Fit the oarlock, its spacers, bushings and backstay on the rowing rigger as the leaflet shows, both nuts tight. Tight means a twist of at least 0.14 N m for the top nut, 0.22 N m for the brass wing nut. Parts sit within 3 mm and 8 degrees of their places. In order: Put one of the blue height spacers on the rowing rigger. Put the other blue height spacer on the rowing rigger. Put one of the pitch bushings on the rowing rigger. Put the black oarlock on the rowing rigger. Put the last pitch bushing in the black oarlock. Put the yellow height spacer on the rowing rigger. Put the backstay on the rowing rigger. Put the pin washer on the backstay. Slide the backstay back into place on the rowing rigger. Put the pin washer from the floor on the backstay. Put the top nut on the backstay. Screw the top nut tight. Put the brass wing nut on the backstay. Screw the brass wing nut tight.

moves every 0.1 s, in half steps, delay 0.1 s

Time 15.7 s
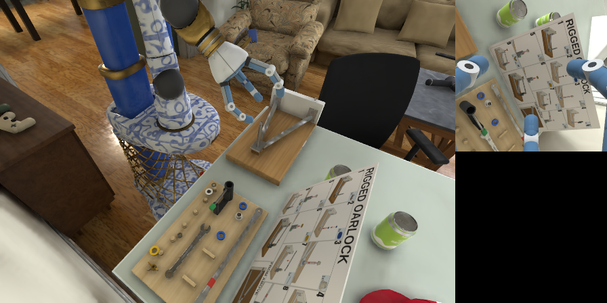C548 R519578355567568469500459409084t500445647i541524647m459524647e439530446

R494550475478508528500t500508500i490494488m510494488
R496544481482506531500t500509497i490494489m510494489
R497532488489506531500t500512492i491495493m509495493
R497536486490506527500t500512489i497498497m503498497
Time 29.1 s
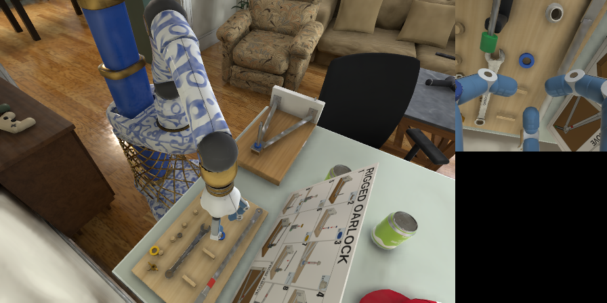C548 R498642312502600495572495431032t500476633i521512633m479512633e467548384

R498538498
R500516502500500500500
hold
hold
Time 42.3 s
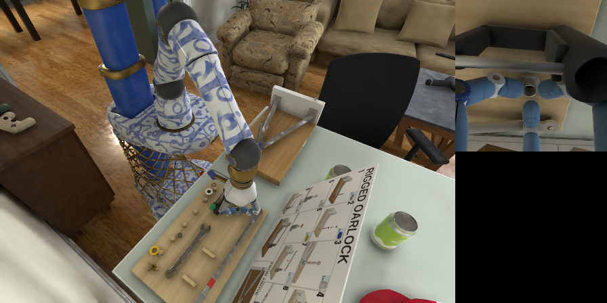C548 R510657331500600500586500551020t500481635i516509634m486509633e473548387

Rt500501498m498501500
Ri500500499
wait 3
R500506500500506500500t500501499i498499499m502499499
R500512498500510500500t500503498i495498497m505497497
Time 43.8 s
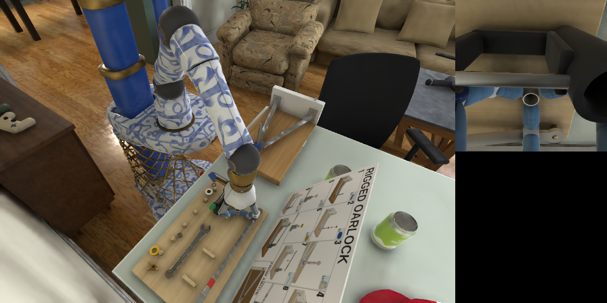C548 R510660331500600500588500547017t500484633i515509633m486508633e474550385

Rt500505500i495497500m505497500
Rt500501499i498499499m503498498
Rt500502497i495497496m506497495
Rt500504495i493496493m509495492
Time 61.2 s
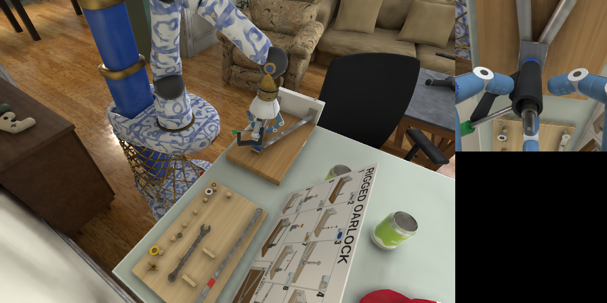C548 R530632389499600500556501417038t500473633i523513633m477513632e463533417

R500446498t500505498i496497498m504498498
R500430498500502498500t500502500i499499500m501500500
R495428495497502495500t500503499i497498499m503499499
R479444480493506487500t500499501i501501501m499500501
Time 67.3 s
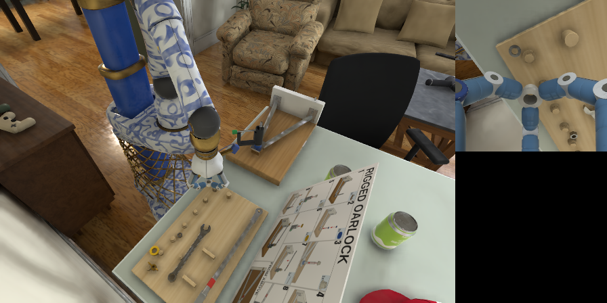C548 R488645348500600500503500400019t500482632i514509631m484508632e455535404

R537406537502472500500
R547414545502470502500
R553424553502470502500
R559434558502470500500
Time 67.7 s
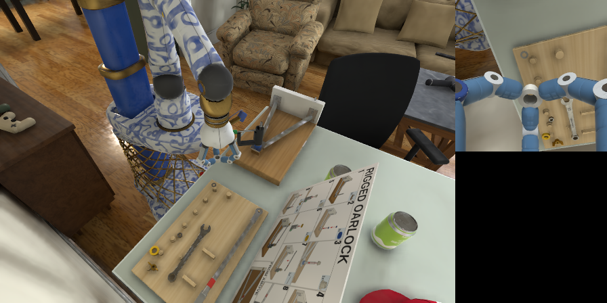C548 R497623357500600500526500403019t500482632i514509631m484508632e454530421

R566444565502470500500
R571456570502470500500
R572468572502472500500
R572478574500474500500
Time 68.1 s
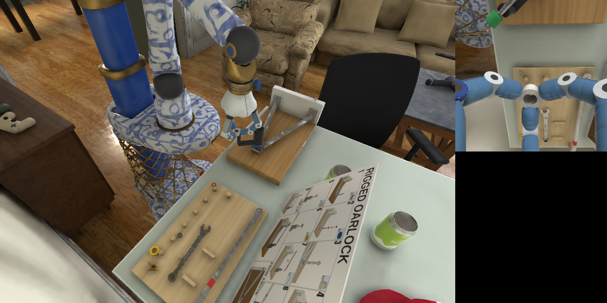C548 R510612370500600500545500411019t500482632i514509631m484508632e455530426

R575490575500476500500i496497498
R564504565502482500500
R548516547502490500500
R529516528502496500500
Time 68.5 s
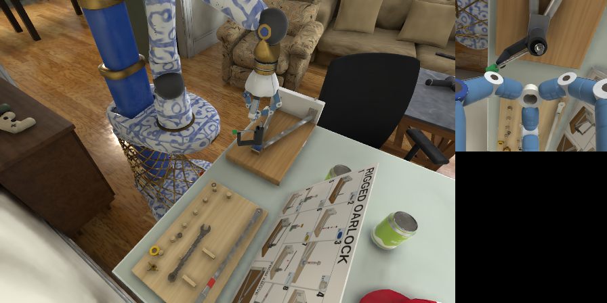C548 R525610386499600499560500420019t500482632i515508631m484508632e457530426

R511508512502498498500
hold
hold
hold
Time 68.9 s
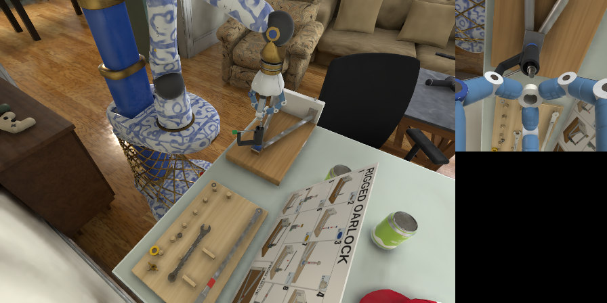C548 R529612389500600500561500421019t500482632i515508632m484508632e459530425

R502518500
R502534500
R502534500
R500526500
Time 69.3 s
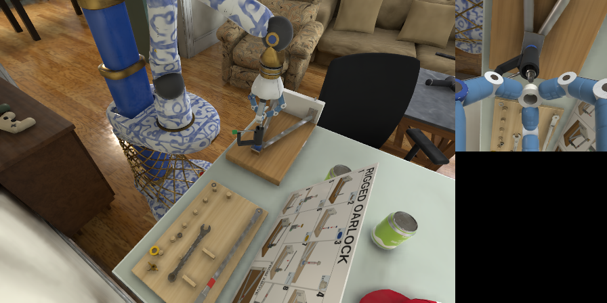C548 R529617389500600500561500421019t500482632i515508632m484508632e460531423

R500522500
R500520500
R498520500
R500520500
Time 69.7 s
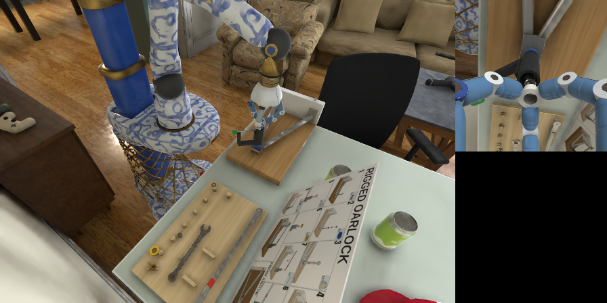C548 R529622389500600500561500421019t500482632i515508632m484508632e461531421

R500520500
R500520500e501504485
R500520500
R500520500t500503498i497498498m504497497
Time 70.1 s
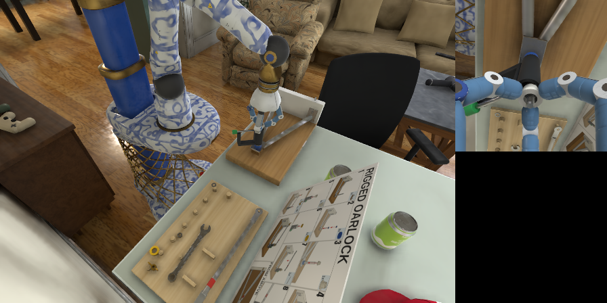C548 R529627389500600500561500421019t500482632i515508632m484508632e461532418

R500512500t500501499i499499499m501499499
Rt500499501i500500501m500500501
Rt500498501i501501501m499501501
Rt500497501i502501501m498501501
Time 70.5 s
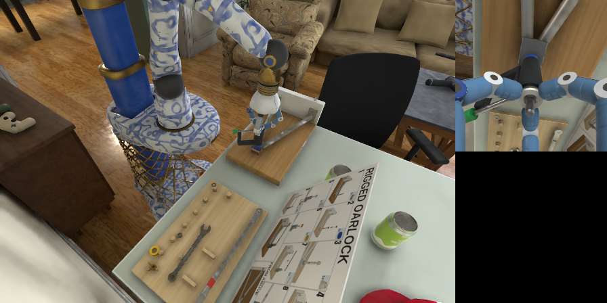C548 R530628389500600500561500421019t500482631i515508630m484508630e461532418

Rt500497501i503502501m497502501
Rt500495502i504503502m495502502
Rt500495502i505503502m495503502
Rt500494503i505503503m494503503
Rt500499501i506503504m498501501
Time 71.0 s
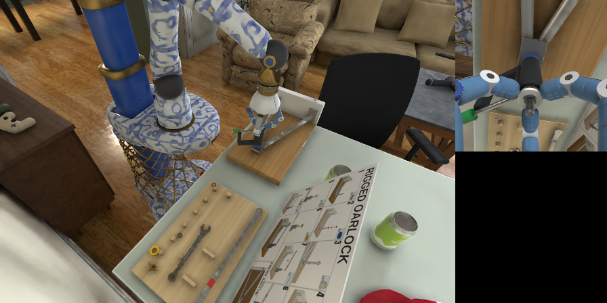C548 R530628389500600500561500421026t500477632i517509629m481510631e462532418

Rt500501500i506504505
Ri506504505
Ri507504505m501500499
Ri507505506
hold
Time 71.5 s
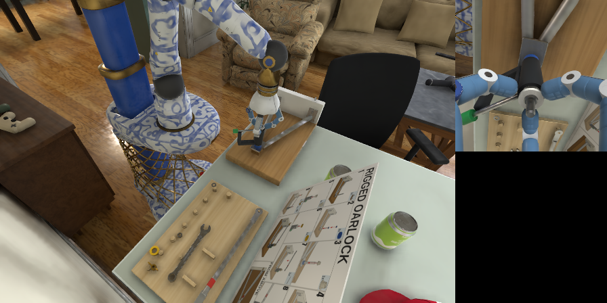C548 R529628389501600500561500421028t500477632i518509629m480511631e461532418

R500502500i508505507
R500490500
R500478500i508505507
R500482500i499500499m500500501
R500494500i496498497m500501501
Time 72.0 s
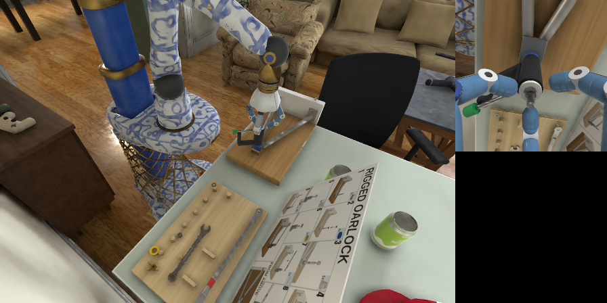C548 R529625389501600500562500421034t500477632i525514636m480511631e461531419

hold
Rt500502500i495498498m502500500
Rt500504500i495497499m504498500
Ri495497500
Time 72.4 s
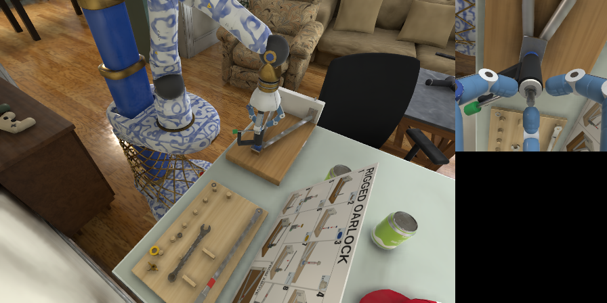C548 R529625389500600500561500421030t500477632i520512633m480512632e461531420

Rt500503501i496497500m504498501
Rt500503500i496498500m504498500
Rt500503500i496498500m503498500
Rt500501500i499500500m500499500
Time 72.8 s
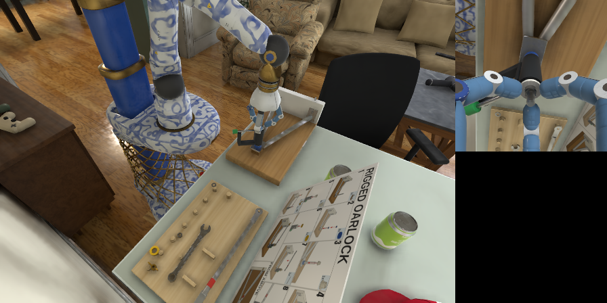C548 R529625389500600500561500421020t500482633i515509633m485509633e461531420

Rt500502498i495497497m504497497
Rt500501500i499500500m501499500
Rt500502499i497498498m503498498
Rt500505498i494496496m506497497
R500504500t500500501i500499500m500500501
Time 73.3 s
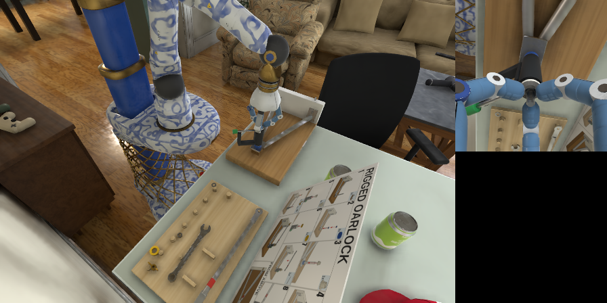C548 R529625389500600500561500421013t500484632i512507631m488507631e461531420

R500510500t500502499i497498499m503499499
R498514500t500498502i504503504m496502503
R498516498i506504505
R496514499i507504507
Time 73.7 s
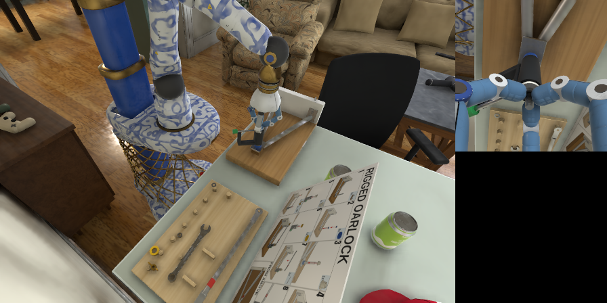C548 R530626389501600500561500421008t500486631i509505627m490506630e461531419

Rt500497501i510506509m496502501
R498506498t500496501i512507510
R498502498500500502500i513508511m496502501
R500502500t500499500i514509511m499501500
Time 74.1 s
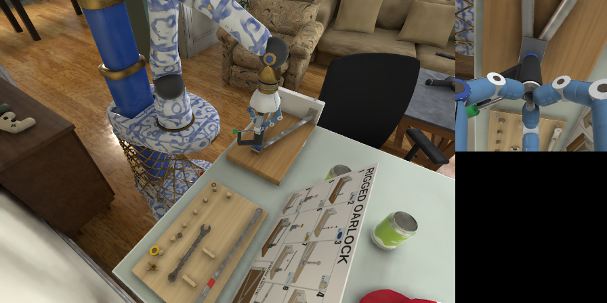C548 R529626389501600500561500421014t500483633i510505627m485508633e461532419

R500504500i514509511
Ri499500500
Ri494496496
hold
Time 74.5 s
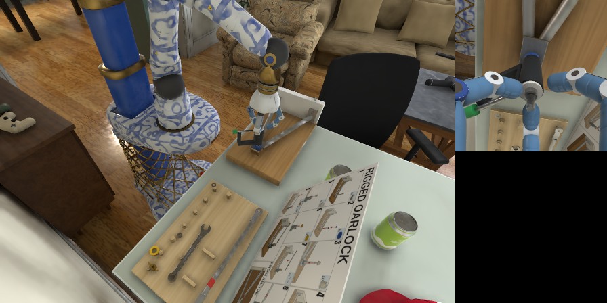C548 R529626389500600500561500421025t500482633i522513637m484509633e461532419

R500494500t500497500i498499497m498501500
R500474500t500495500i503502499m495503500
R500454498
R494450491497498497500m497502500
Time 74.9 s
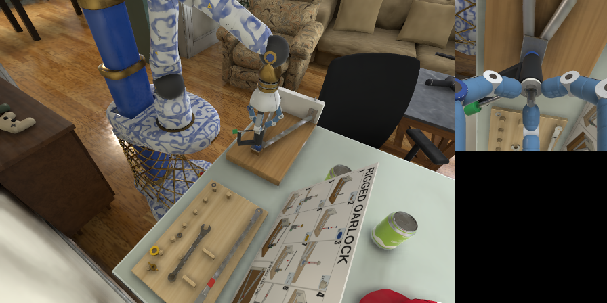C548 R529622389500600500562500421027t500478633i518511633m482511633e460531421

R483456479497494495500
R462468459491490490500
R445482439486486483500i500500499
R437490432479484482500
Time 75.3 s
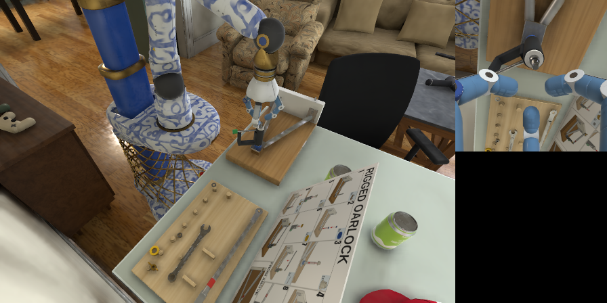C548 R525615384505600497565494424031t500477633i520512633m480512633e456530428

R437498432474482483500
R441502438473482488500
R443504441471482490500
R448506442468484493500
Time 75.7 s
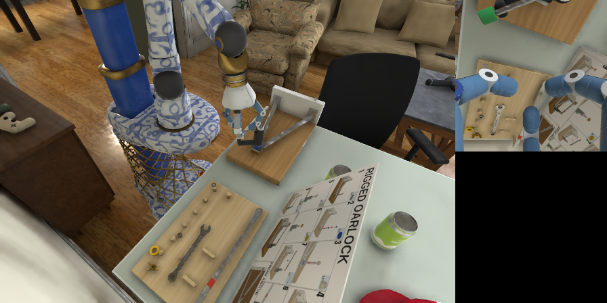C548 R510613367520596479573471438031t500477633i520512632m480512633e450530443

R448508444467484497500
R449510446467484501500
R450512444468484503500
R450514442467484508500
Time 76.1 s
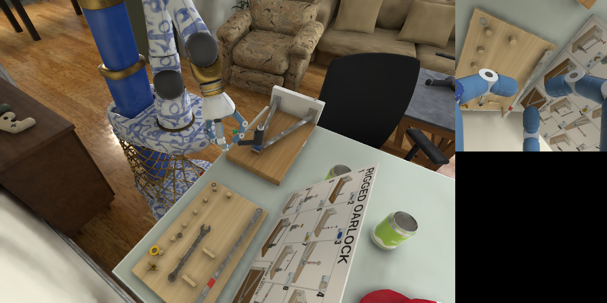C548 R499615354526588460579457457031t500477633i520512632m480512633e447530446

R447516440470484513500
R445518439478484519500
R444520435485484524500
R446522434496484528500
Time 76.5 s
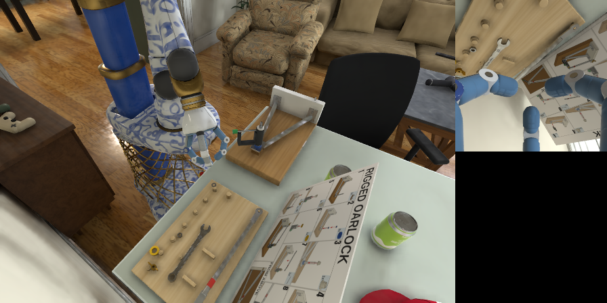C548 R486618340523582447588460476031t500477633i520512632m480512633e448529439

R448522436507484529500
R448524436515484527500
R451526437518482527500
R451530439520482524500
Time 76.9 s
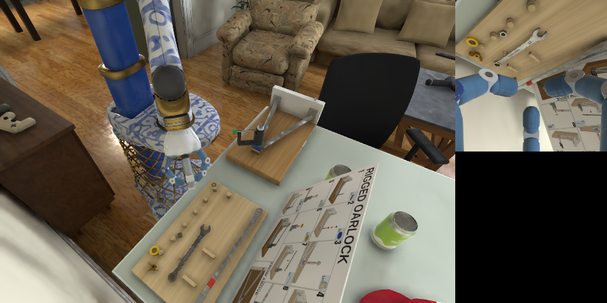C548 R474623326512589455597480487031t500477633i520512632m480512633e451530421

R452532441523484519500
R454534441524484515500e498530402
R454540441526482515500
R454550443527482512500
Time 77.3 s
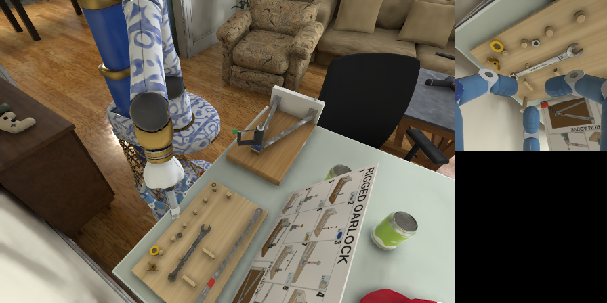C548 R463631314504596473600496498031t500477633i520512632m480512633e451537399

R456558444527482508500
R460568452526482504500
R468576460521486503500
R480564476513492501500
